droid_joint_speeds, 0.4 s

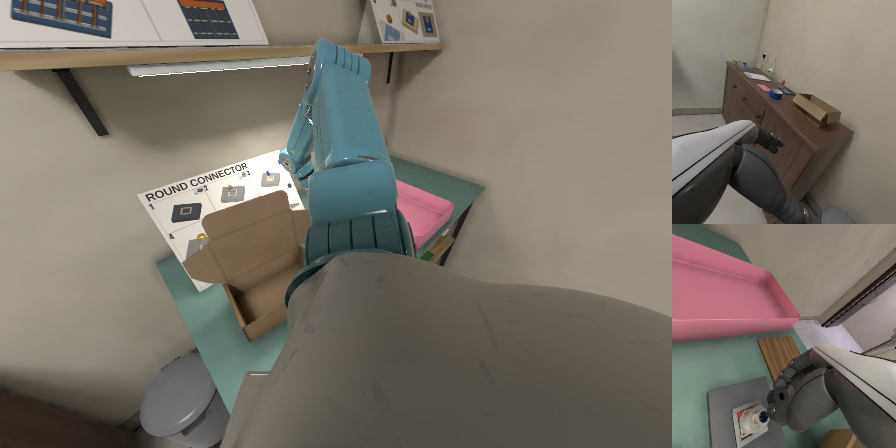R joints -5 118 -52 84 -51 66 -20, 162 -674 107, 11 -6 -99, -96 23 -12, 18, tips 15 30 124, 24 63 125, 5 63 125. L joints -11 17 8 144 32 -63 65, 415 194 145, 38 -77 -52, -86 -50 11, 96, tips 15 12 123, 21 -106 124, 4 -106 125. Torso joints 278. Base. Head -86 39. Camera 86 -85 563, 6 -77 -63, -100 -8 0

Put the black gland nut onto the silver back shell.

[-0.09, 0.11, 0.08, 0.33, -0.45, -0.38, -0.04, 0.97, 0.000, 0.000, 0.000, 0.000, 0.000, 0.000, 0.000, 0.000, 0.000, 0.00, 0.00, 0.00, 0.00, 0.00, 0.00, 0.00, 0.00, 0.000, 0.000, 0.000, 0.000, 0.000, 0.000, 0.000, 0.000, 0.000, 0.000, 0.000, 0.000, 0.000, 0.00, 0.00]
